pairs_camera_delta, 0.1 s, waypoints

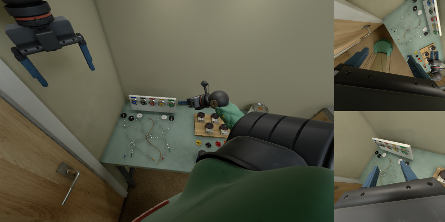R 101 -54 781, -64 -3 77, 75 -25 61, 60. L -268 -104 374, 0 67 74, 78 -47 42, 110. Camera 845, 0 -67 -75

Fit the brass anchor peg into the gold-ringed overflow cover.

R: position x=-22 y=+54 z=+7 rotation rx=-3.1 ry=+0.5 rz=-2.4 | L: position x=+1 y=+0 z=+0 rotation rx=+0.1 ry=+0.0 rz=+0.0
